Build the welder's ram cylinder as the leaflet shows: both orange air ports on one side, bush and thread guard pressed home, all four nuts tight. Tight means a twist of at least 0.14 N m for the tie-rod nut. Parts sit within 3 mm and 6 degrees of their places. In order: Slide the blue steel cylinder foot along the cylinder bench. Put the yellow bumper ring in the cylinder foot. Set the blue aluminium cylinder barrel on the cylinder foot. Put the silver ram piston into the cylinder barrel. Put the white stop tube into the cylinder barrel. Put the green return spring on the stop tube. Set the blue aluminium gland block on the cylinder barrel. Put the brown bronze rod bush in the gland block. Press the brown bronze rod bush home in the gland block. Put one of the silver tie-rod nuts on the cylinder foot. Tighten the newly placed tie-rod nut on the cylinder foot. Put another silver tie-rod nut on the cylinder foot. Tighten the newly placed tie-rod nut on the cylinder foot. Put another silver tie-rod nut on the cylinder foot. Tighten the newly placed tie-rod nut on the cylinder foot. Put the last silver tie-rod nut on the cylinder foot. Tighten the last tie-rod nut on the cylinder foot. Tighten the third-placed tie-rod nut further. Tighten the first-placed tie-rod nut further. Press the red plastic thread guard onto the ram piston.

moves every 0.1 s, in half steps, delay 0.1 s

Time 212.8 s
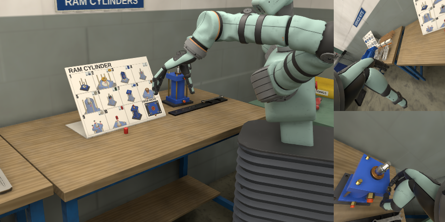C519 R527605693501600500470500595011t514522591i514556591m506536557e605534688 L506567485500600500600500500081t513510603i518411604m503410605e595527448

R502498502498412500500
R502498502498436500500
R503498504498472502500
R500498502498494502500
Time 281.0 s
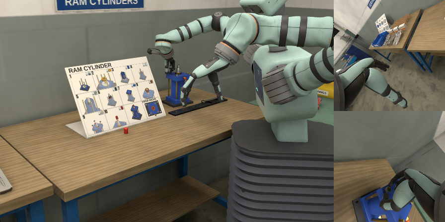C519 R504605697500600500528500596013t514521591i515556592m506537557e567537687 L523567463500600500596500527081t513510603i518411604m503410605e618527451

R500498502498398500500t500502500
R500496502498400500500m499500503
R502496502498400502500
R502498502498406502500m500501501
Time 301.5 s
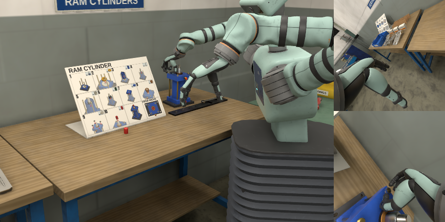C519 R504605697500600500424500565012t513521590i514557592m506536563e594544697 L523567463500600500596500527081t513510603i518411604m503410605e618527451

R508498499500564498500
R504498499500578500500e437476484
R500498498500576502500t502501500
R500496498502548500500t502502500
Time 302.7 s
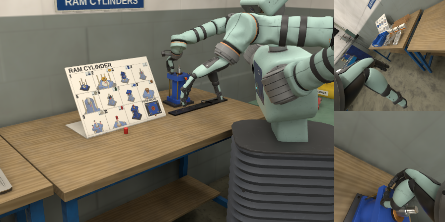C519 R505605697500600500476500597007t514525591i515553592m506536563e580539693 L523567463500600500596500527081t513510603i518411604m503410605e618527451

R504498497500560500500t501513494i502486492m500500497
R502498498500578500500t503518490i504480487
R506496497500588500500i504480488m500500497
R504494499500590500500i503488494m500500497
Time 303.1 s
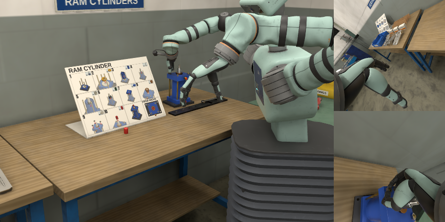C519 R505605696500600500529501596001t513528589i516547588m506536560e568538688 L523567463500600500596500527081t513510603i518411604m503410605e618527451

R502494500500590500500t503513494i502491496
R502494500502590500500m500500497
R502496500502590500500t502511495i502492496
R500498500500584500500t502509495i501493496m500500497
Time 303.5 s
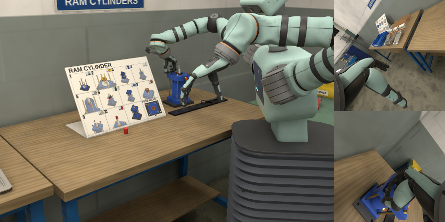C519 R505605696500600500583500555001t514528590i516547590m506536556e556540682 L523567463500600500596500527081t513510603i518411604m503410605e619527451

R502498500500572500500t502507497i501495498
R502496502500542500500t502504498i499497499m500500498
Rt502502499i500499500m500500498
Rt502500500i499500500m500501499
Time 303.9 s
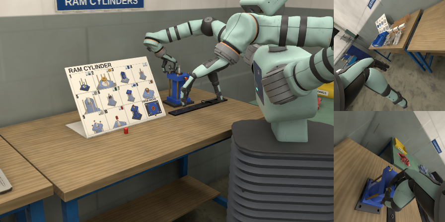C519 R505605696500600500597500524002t513527590i515548591m506536554e552542680 L523567463500600500596500527081t513510603i518411604m503410605e618527451

Rm500501501
Rt501501500
Rt500501500i500499500m500499500
R502498500500494500500t499500500i500500499m500499499
R502498502500464500500t499499500i500501500
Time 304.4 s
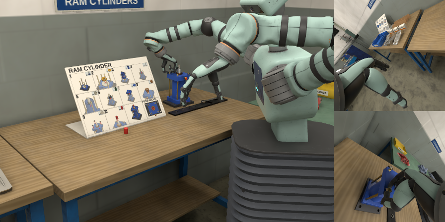C519 R505605696500600500597500525004t514526591i515549591m506537554e552542680 L523567463500600500596500527081t513510603i518411604m503410605e618527451

R504498501500432500500t500498500i500502500
R504498501500412500500t500497500i500503500
R504498501500402500500t499495501i499505500m500500501
R504498501498398500500t500496500i499505500m500500505
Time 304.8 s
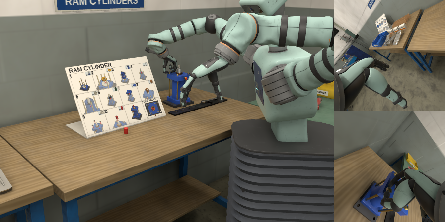C519 R505605696500600500570500572007t514524590i515551591m506536553e560538684 L523567463500600500596500527081t513510603i518411604m503410605e618527451

R502498502498398500500t500497500
R502498502500398502500t501498500i500502501m500500505
R500498502500398502500m500500505
R500498502498400500500
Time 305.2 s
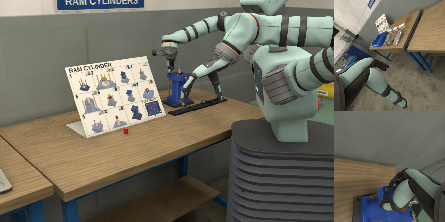C519 R505605696500600500498500600013t514520590i515556591m506536559e577538692 L523567463500600500596500527081t513510603i518411604m503410605e618527451

R502498502498400500500t500501500i500499500
R502498502500406502500t500504499i501496498m500501500
R503496504500420502500t500507498i501494497m500500497
R503496504498454500500t500501500i500501500m499500501
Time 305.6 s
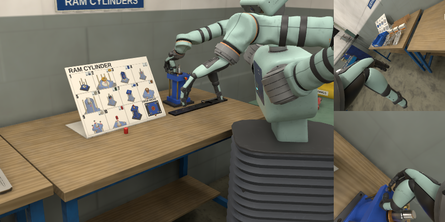C519 R505605696500600501431500573010t515522590i515554591m506536561e593543697 L523567463500600500596500527081t513510603i518411604m503410605e618527451

R500498502498486500500t500499501
R500498502t499497502i499504502
hold
Rt499501501i500498501
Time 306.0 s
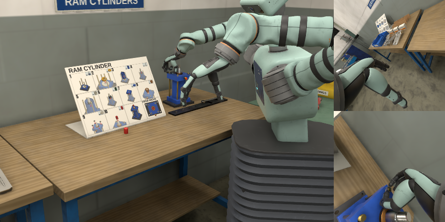C519 R504605697501600500422500563010t515523590i515556591m505536563e594544697 L523567463500600500596500527081t513510603i518411604m503410605e618527451

R504498499500504502500t499504500i500495500
Rt500504500
R502498500500504500500t500504500i501496500
R502498500498508500500i500499500
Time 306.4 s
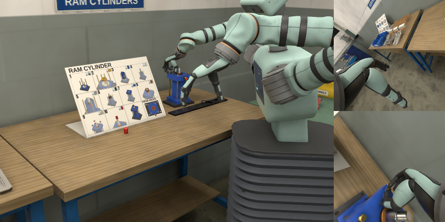C519 R505605697500600500424500564006t515526591i515553592m505536563e594544697 L523567463500600500596500527081t513510603i518411604m503410605e618527451

R502498500498536500500t499498500i500499499
R504498497500568500500t500505497i501492495m500501498
R502498498502588500500t502512493i503485491m501500497e425474480
R502498498502598498500t502517490i504481488
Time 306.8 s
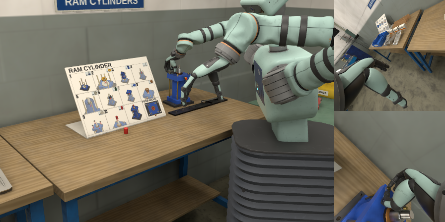C519 R505605697500600499451501587005t514527590i515553592m505536562e584541695 L523567463500600500596500527081t513510603i518411604m503410605e618527451

R501496496502602500500t504516491m500500497
R503496496500604500500m500500497
R507496495500604500500
R511496494500604498500t502515492i502482489m500500497
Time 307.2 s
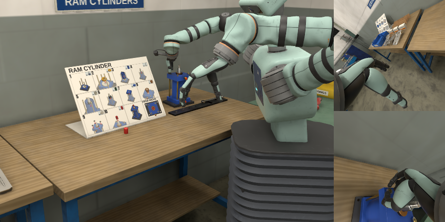C519 R504605697499600499525501597000t516530588i516547590m505536558e566538688 L523567463500600500596500527081t513510603i518411604m503410605e619527452

R511494494500602500500t499509497i501492498
R509494493500600500500t498505499i500496500m500500497
R507494493502594500500t498501501i499499502
R505496491502582500500t498497502i499504503m500500498
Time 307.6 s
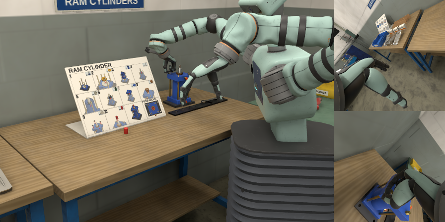C519 R504605697500600500585500552000t517533588i516542589m505536555e555541681 L523567463500600500596500527081t513510603i518411604m503410605e619527452

R503498492500548500500t498496501m500501499
R503498494500516500500t498497501i499505502m500501502
Rt499500501i500502502m500500504
Rt499500501i499506502m500500505
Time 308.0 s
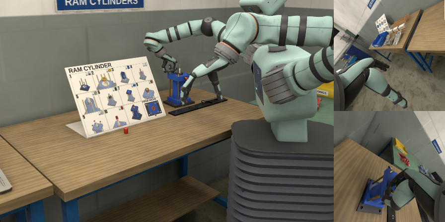C519 R505605697500600500597500524000t515529590i516544590m505537555e552542680 L523567464500600500596500527081t513510603i518411604m503410605e619527452

Rt499501500i499503501m500500502
Rt499499500i499505501m500500503
R501498496500494500500t499495501i499507501m500499503
R501496496500464500500t499493502i499509501m500500504
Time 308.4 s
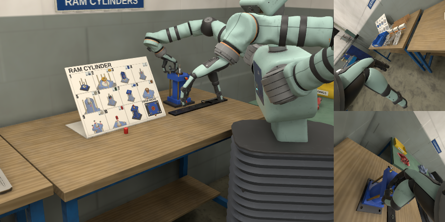C519 R505605696500600500597500525000t515530590i516548591m505537559e552542680 L523567463500600500596500527081t513510603i518411604m503410605e619527451

R504496497500432502500t499493501i499508501m500500502
R504498499500412502500t499494500i499506500m500500502
R502498502500400500500t499495500i499504500
R502498502500398500500
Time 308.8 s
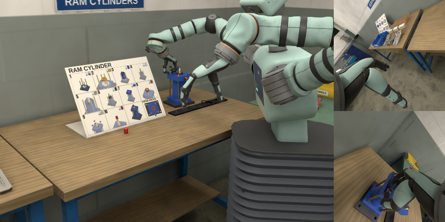C519 R505605696500600500570500571011t514523591i514556591m505536562e560538684 L523567463500600500596500527081t513510603i518411604m503410605e618527451

R502498502500398500500t500499500
R502498502500398500500t500503499i500498499
R502498502498398500500t501507498i501494498m500500498
R502498502498398500500t501510496i502490496m500500497
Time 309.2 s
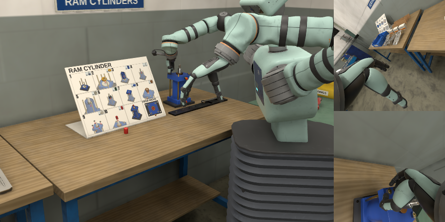C519 R505605696500600500498500600012t514522590i514557591m505536563e577538692 L523567463500600500596500527081t513510603i518411604m503410605e618527451

R503496504498400502500t501510497i502491497
R503496506498408502500t499498501i499503502m500500501
R503498508500422502500t499496502
R501498508500454502500t498495501i498507503
